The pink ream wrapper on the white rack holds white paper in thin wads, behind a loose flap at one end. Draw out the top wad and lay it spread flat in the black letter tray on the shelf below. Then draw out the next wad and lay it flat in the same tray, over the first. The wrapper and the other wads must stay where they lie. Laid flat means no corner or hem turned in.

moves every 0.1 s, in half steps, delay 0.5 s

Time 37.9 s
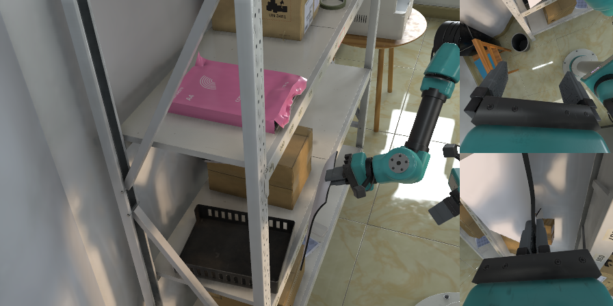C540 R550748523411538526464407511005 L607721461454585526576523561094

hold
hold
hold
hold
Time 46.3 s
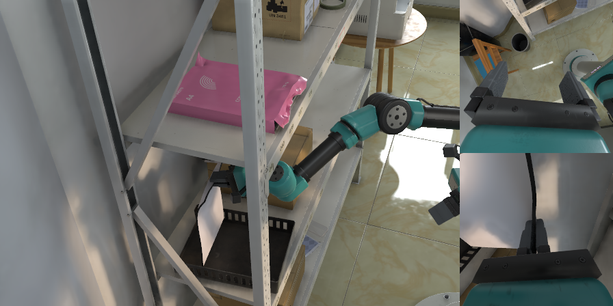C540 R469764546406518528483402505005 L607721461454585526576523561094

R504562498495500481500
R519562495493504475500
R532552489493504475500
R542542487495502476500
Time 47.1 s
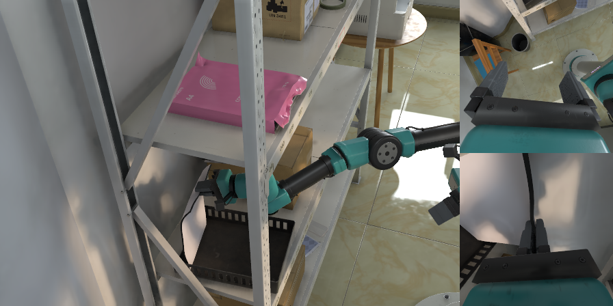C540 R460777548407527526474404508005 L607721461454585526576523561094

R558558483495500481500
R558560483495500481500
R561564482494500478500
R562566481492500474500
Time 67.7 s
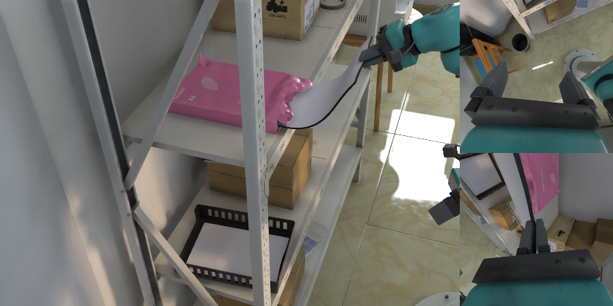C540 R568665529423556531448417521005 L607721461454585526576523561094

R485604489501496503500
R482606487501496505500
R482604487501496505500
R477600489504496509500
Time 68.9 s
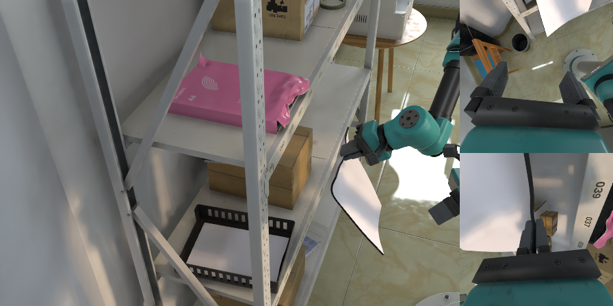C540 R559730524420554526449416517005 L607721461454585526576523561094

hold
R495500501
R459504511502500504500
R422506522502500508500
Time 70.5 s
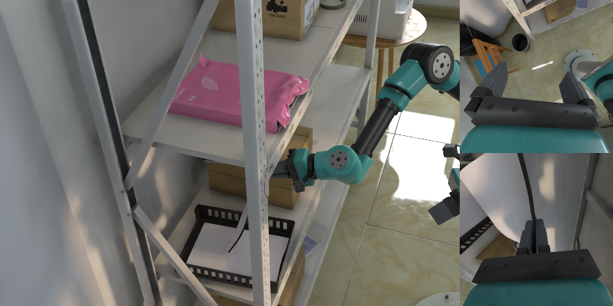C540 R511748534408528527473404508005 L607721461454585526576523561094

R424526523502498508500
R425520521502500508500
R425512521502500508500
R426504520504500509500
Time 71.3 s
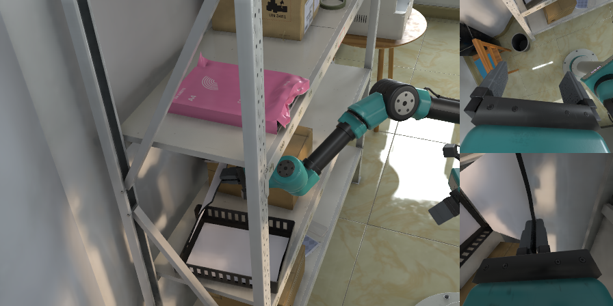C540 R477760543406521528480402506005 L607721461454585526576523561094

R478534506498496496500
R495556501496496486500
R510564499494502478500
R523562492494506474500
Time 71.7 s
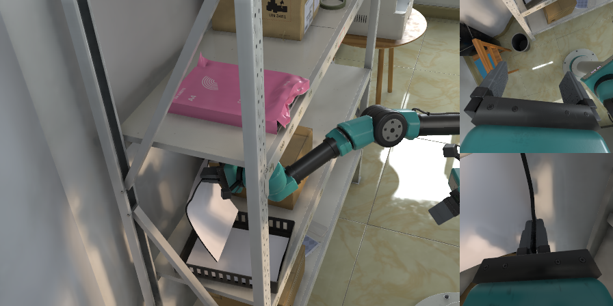C540 R464761547405515528485401504005 L607721461454585526576523561094

R535550488493506475500
R542540487494504478500
R546542488496500479500
R552546486495500481500
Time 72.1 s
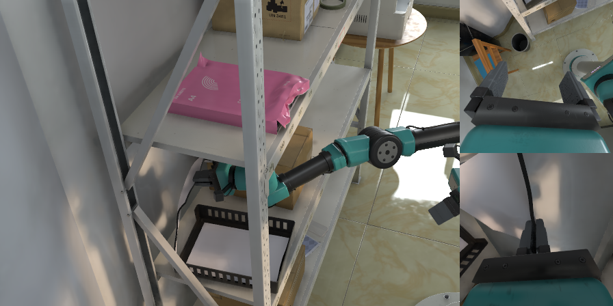C540 R459768549405519524482402506005 L607721461454585526576523561094

R556550486494500483500
R559556481494500483500
R561558482495500481500
R561562482495500481500
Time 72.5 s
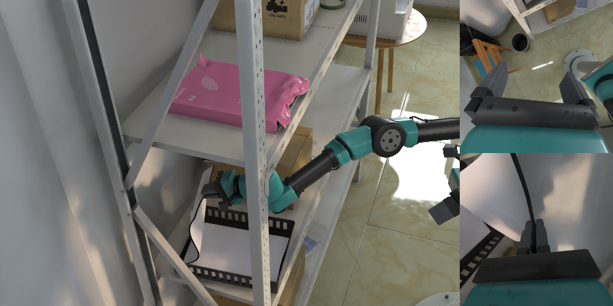C540 R465779547410536526466407510005 L607721461454585526576523561094

R561566482494500478500
R562568481492500474500
R564568482491500472500
R567568481492500470500
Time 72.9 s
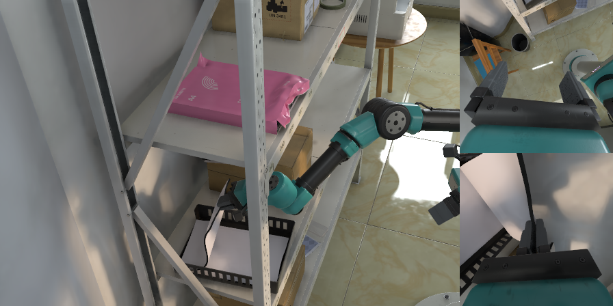C540 R477790543416548525454412513005 L607721461454585526576523561094

R567564481492500470500
R565558480491502472500
R561552482491502472500
R557550482492500474500
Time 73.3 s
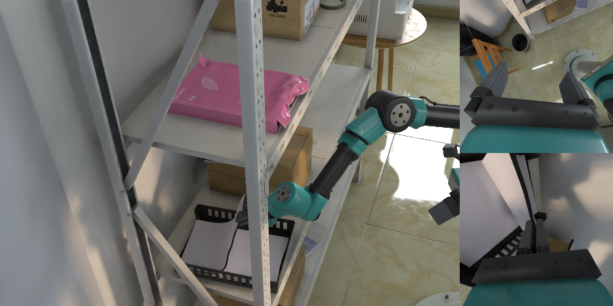C540 R490804539424561522441421517005 L607721461454585526576523561094

R544550488495500481500
R530544492497500485500
R514524496
hold
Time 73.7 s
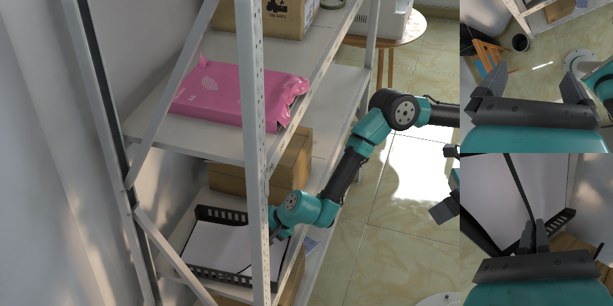C540 R504818536438577518426436522005 L607721461454585526576523561094

R500500500499500497500
hold
hold
R502498501500500500510
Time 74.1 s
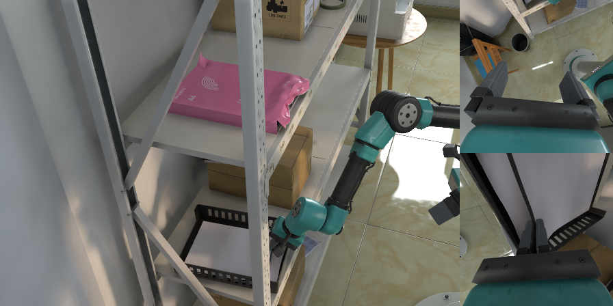C540 R514828533451586515418448524005 L607721461454585526576523561094

R504494500
R511482497
R516470496
R523456492
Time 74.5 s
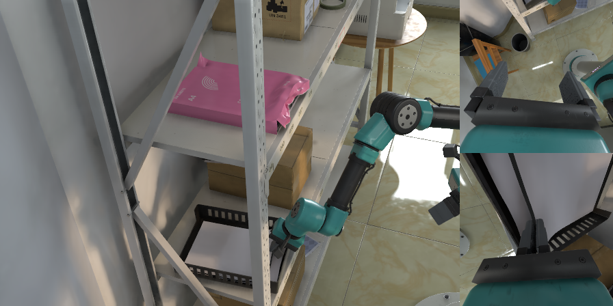C540 R514829532452587514417450524005 L607721461454585526576523561094

R531446490501500503500
R542432487
R550424485501500505504
R554420483501500505500
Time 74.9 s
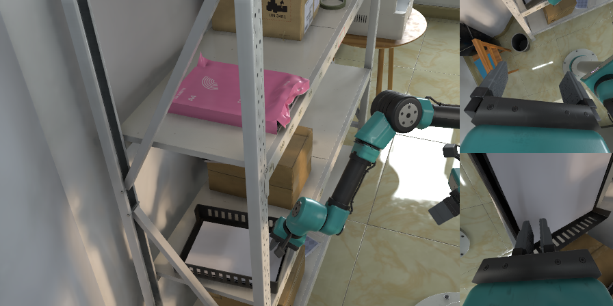C540 R515828532452587514417450524015 L607721461454585526576523561094

R556416484501500505503
R558414487503502506500
R556412495503502506500
R553414505501502505500
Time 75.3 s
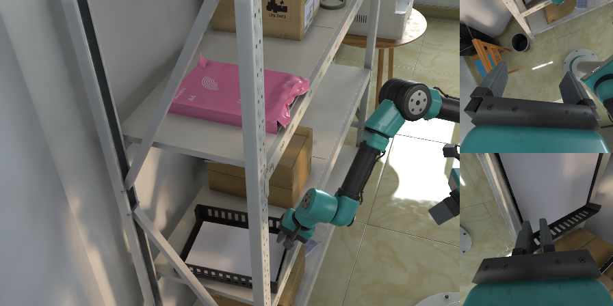C540 R522816530451586514418448524015 L607721461454585526576523561094

R551412516502504504500
R550414522502504504500
R549412524501504503500
R550412522501504503500
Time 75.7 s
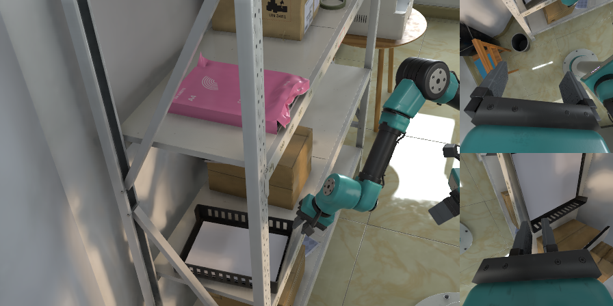C540 R534797527446583516421444523020 L607721461454585526576523561094

R551418516502504501503
R554424503500504500500
R556432491499504497503
R558438483
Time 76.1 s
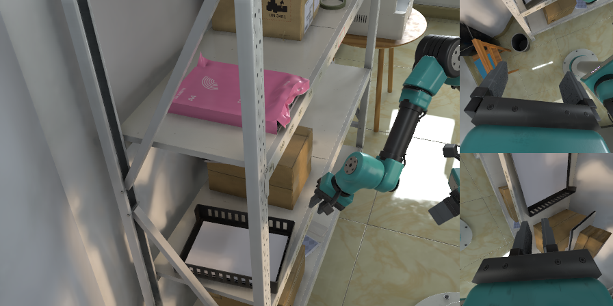C540 R546779530443580518423440524020 L607721461454585526576523561094

R560442477500502496504
R561444475
R557446473498502496500
R534468485
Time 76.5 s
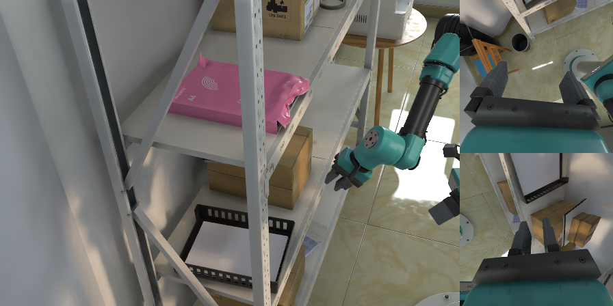C540 R557761533443579520425439526023 L607721461454585526576523561094

hold
R500500500501500498500
R498500499
hold
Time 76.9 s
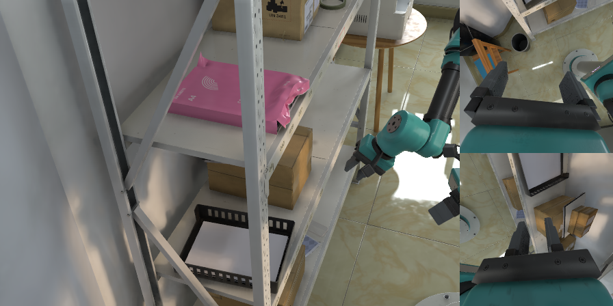C540 R570748529445581520424441527030 L607721461454585526576523561094

hold
hold
hold
hold
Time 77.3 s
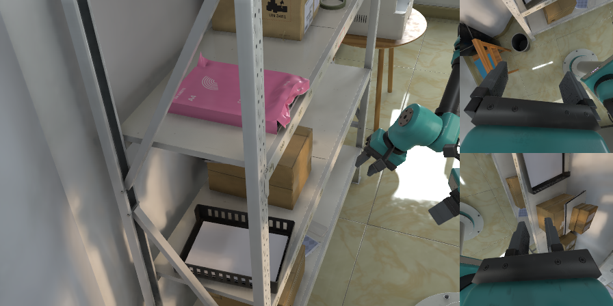C540 R575744527446582520423443528030 L607721461454585526576523561094

hold
hold
hold
hold
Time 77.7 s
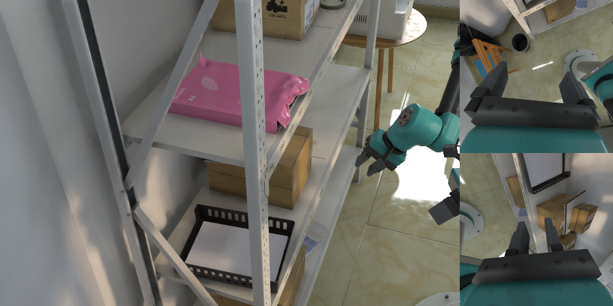C540 R575744527446582520423443528030 L607721461454585526576523561094

hold
hold
hold
hold
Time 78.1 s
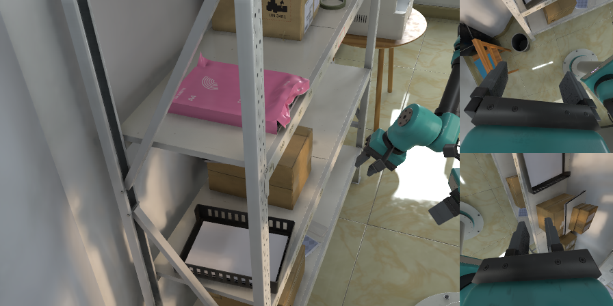C540 R575744527446582520423443528030 L607721461454585526576523561094

done
